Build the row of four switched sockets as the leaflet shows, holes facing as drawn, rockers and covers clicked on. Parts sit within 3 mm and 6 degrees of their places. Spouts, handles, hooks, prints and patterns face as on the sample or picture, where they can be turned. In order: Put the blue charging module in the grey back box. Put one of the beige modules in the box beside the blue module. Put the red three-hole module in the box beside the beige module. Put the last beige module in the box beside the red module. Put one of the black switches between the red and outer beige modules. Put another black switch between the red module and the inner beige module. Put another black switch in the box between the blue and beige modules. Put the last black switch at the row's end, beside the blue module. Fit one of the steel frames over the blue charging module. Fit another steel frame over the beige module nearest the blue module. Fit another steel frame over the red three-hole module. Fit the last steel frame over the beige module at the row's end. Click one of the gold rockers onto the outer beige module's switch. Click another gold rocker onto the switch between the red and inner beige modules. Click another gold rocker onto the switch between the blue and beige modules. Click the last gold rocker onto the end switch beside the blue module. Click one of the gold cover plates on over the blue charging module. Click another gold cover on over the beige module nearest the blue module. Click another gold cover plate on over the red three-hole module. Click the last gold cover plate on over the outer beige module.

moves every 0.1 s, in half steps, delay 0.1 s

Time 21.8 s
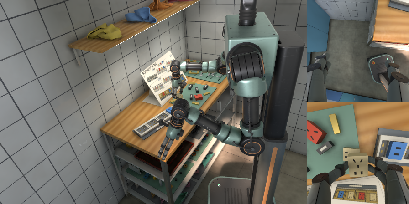C534 R511730600500600500432500426038t500472645i512528646m488528646e590671583 L492698445471596506554511584126t500575645i512426647m488426647e577678422

R429496414501510502500
R431496413501512502500
R431498413500512500500
R429500414500512500500
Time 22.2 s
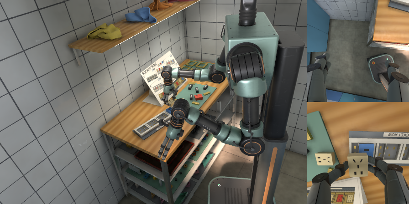C534 R496730582500600500427500432038t500472645i512528646m488528646e575675565 L492698445471596506554511584126t500575645i512426647m488426647e577678422

R433502419499508503500
R441508427499506503500
R455514442500504500500
R471516464
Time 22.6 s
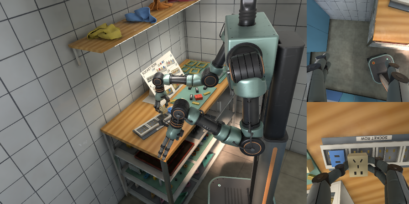C534 R482732566500600500423499437038t500472645i512528646m488528646e561672552 L492698445471596506554511584126t500575645i512426647m488426647e577678422

R486516482
R498512494
R502506499
hold
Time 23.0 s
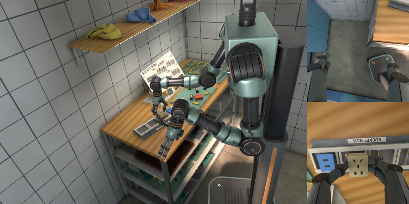C534 R479735562500600500423500437038t500472645i512528646m488528646e557670548 L492698445471596506554511584126t500575645i512426647m488426647e577678422

hold
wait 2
R503500501
R503500503
hold
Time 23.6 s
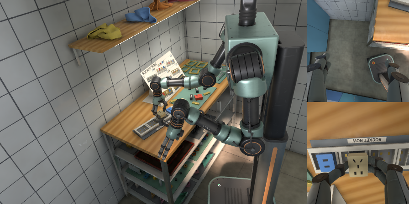C534 R479735562500600500423500437038t500472645i512528646m488528646e557670548 L492698445471596506554511584126t500575645i512426647m488426647e577678422

hold
hold
R503506501
R503516501
R503518501
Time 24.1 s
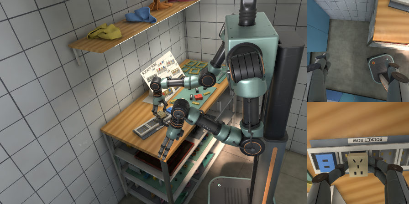C534 R479737563500600500423500437038t500472645i512528646m488528646e557670549 L492698445471596506554511584126t500575645i512426647m488426647e577678422

R502516499
R500514500
R502512499
R502506499
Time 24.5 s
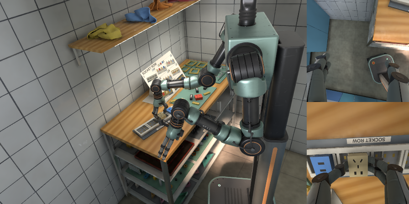C534 R479741563500600500423500437038t500472645i512528646m488528646e557670549 L492698445471596506554511584126t500575645i512426647m488426647e577678422

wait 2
Rt500514496i500488497m500488497
Rt500505499i500496499m500496499
Rt500499500i500501500m500501500
Rt500498500i500502500m500502500
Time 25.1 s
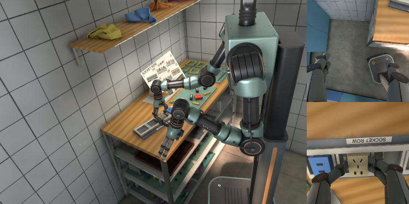C534 R479741563500600500423500437039t500471645i512528646m488528646e556670549 L492698445471596506554511584126t500575645i512426647m488426647e577678422

Rt500497500i500503500m500503500
Rt500496500i500504500m500504500
Rt500494500i500505500m500506500
Rm500504500
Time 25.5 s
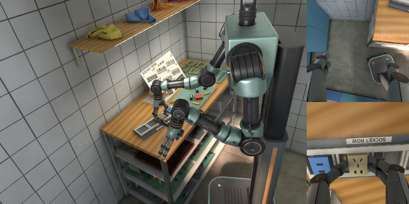C534 R479741562500600500423500437047t500468645i512532646m488532646e556670549 L492698445471596506554511584126t500575645i512426647m488426647e577678422

Rm500503500
hold
R503496501
R503484501
R506470504
